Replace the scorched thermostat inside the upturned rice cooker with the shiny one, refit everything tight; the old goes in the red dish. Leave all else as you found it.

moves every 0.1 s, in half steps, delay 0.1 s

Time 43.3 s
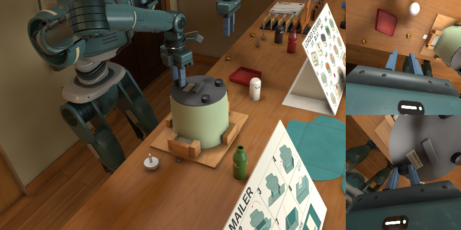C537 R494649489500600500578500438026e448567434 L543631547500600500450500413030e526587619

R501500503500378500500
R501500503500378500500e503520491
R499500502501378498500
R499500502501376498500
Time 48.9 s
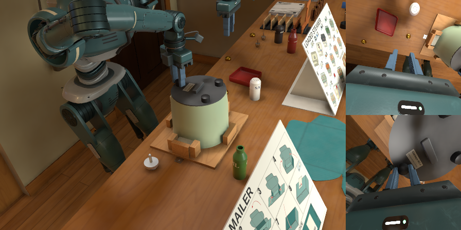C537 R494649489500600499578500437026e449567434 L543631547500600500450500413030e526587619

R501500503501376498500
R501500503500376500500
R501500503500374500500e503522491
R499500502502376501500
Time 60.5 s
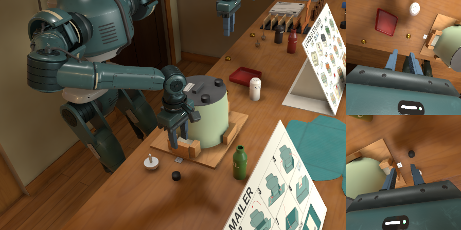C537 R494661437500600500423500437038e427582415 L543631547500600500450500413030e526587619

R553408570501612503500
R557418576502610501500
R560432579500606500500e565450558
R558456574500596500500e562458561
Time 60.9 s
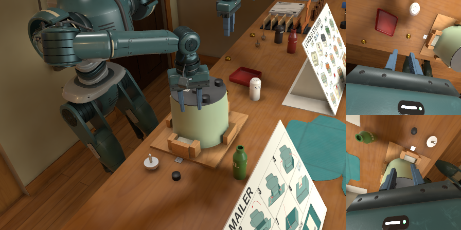C537 R506642452500600500401500511038e439572425 L543631547500600500450500413030e526587619

R543490554500574500500
R527516534502552501500
R512524515502532501500
R504520506500520500500
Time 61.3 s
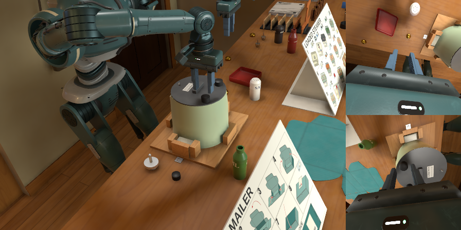C537 R514641462499600500418499557038e447570432 L543631547500600500450500413030e526587619

hold
R500504500
hold
hold
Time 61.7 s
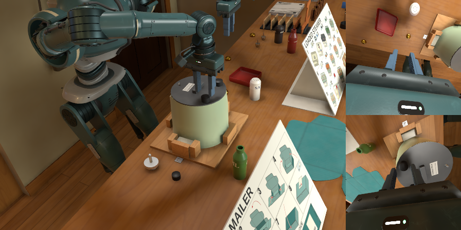C537 R514643462500600500421500561038e447570432 L543631547500600500450500413030e526587619

hold
R499516502500516500500
R501530503500530500500
R502534501500522500500
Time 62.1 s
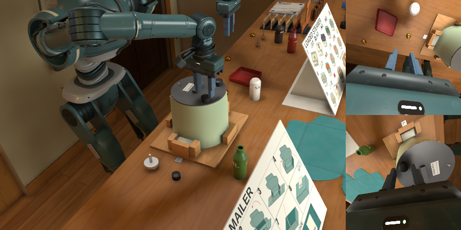C537 R514646463500600500428500569038e448571432 L543631547500600500450500413030e526587619

R500528500
R500516500
hold
hold
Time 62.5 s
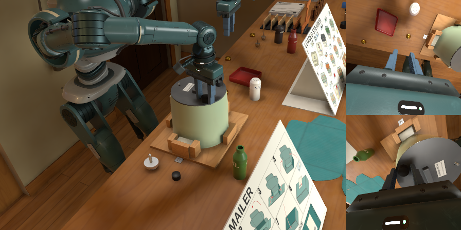C537 R514650462500600500430500572038e449572432 L543631547500600500450500413030e526587619

hold
R500500500500500500462
hold
hold
hold
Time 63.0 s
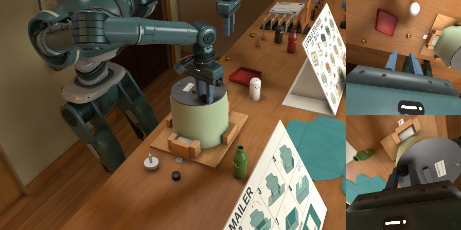C537 R514650463500600500430500572027e449572432 L543631547500600500450500413030e526587619

hold
hold
R500500500500474500500
R500500500501428498500
R500500500501394498500
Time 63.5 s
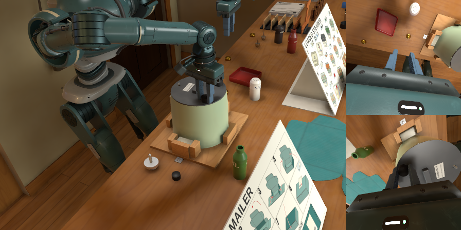C537 R514650463500600500416500554026e449573431 L543631547500600500450500413030e526587619

R500500500501380498500
R500500500501378498500
R500500500501376498500
R500500500499378497500e498512493
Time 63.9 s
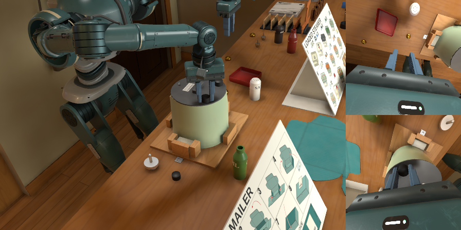C537 R514650463499600500405499470026e449578429 L543631547500600500450500413030e526587619

R498500499499380497500
R498500499501378498500
R498500499501378498500
R498500499501378498500
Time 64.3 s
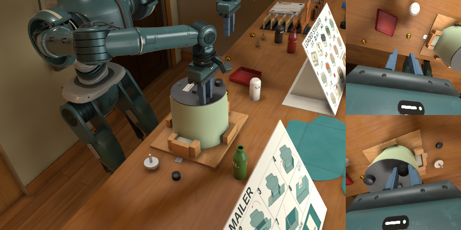C537 R514649463500600500452500412026e449580428 L543631547500600500450500413030e526587619

R498500499500378500500e496510494
R498500499500378500500
R499500497500376500500
R499500497500378500500
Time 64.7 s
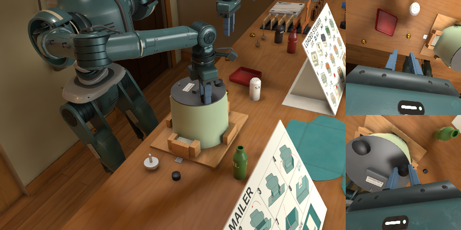C537 R514649463500600500549500413026e448584427 L543631547500600500450500413030e526587619

R499500497500380500500e499506497
R499500497500380500500
R501500498500378500500
R501500496501378498500
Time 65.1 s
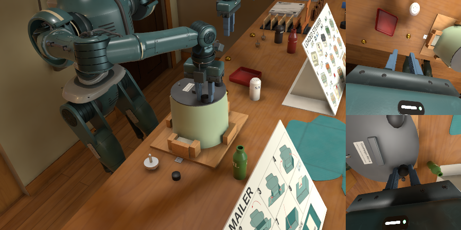C537 R514649463500600500598500481026e448586427 L543631547500600500450500413030e526587619

R501500496501380498500
R501500496499380497500
R501500496499380497500e497502497
R501500496499378497500
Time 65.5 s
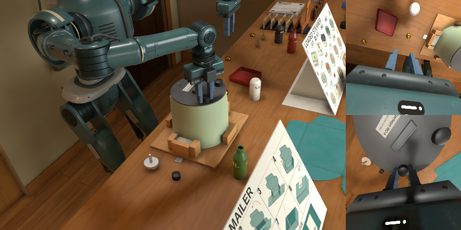C537 R514649463499600500577500564026e448588426 L543631547500600500450500413030e526587619

R503500497501378498500
R503500497501378498500
R503500497501380498500
R503500497501404498500
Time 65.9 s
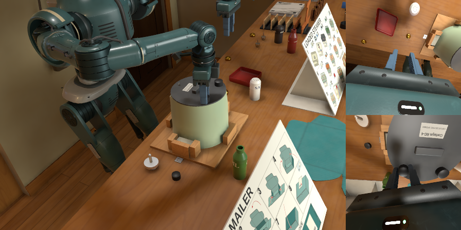C537 R514649463499600500500500600026e448590426 L543631547500600500450500413030e526587619

R503500499501452498500
hold
hold
R503500499501504498512
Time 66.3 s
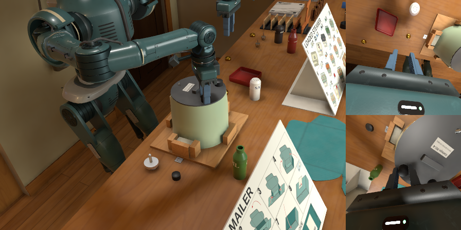C537 R514649463499600500479500598026e448590426 L543631547500600500450500413030e526587619

R503500499501516498500
R500500500500556500500e499488502
R499500502502596501500
R499498502502616501500
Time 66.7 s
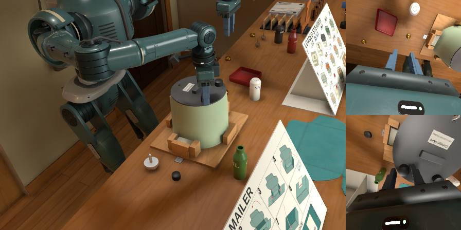C537 R514649463500600500516500599038e448589426 L543631547500600500450500413030e526587619

R500498500500622500500
R500500500500622500500
R499500502500622500500
R500500500502622501500e499488502
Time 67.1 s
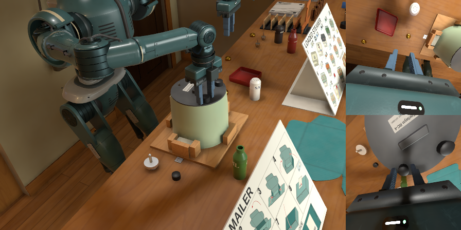C537 R514649463500600500587500549038e448588426 L543631547500600500450500413030e526587619

R500500500502622501500
R500500500500622500500
R500500500499624502500
R500500500501622503500
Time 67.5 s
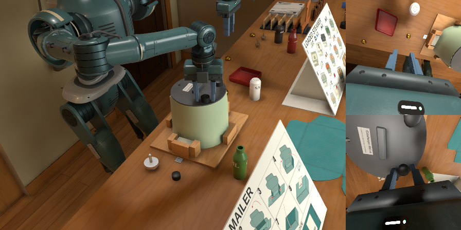C537 R514649463500600500593500464038e448585427 L543631547500600500450500413030e526587619

R500500500500624500500e501484504
R500500500500624500500
R500500500500624500500
R500500500500622500500
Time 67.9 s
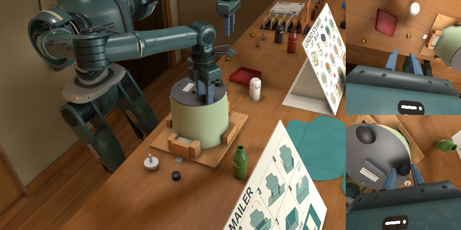C537 R514649463500600500541500409038e448583427 L543631547500600500450500413030e526587619

R500500500500624500500
R500500500502624501500e504480508
R500500500502622501500
R502498501499622502500
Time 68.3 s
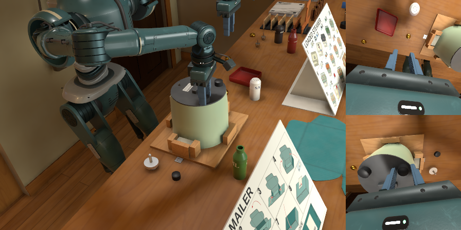C537 R514649462500600500444500417038e448579428 L543631547500600500450500413030e526587619

R499500502499622502500
R500500500500622500500
R500500500500614500500
R500500500502574501500
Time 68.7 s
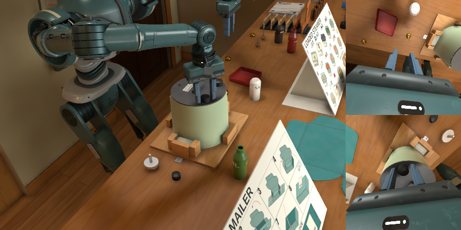C537 R514649463500600500401500489038e448576430 L543631547500600500450500413030e526587619

R500500500500528500500
hold
hold
R500500500500494500462
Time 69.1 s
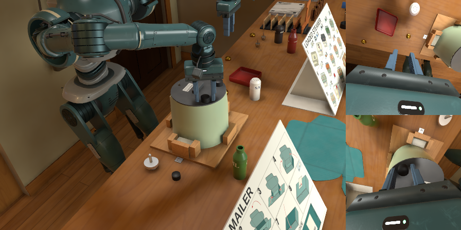C537 R514649463500600500400500502038e448576430 L543631547500600500450500413030e526587619

R500500500500484500500
R500500500500444500500
R500500500500404500500
R500500500500382500500
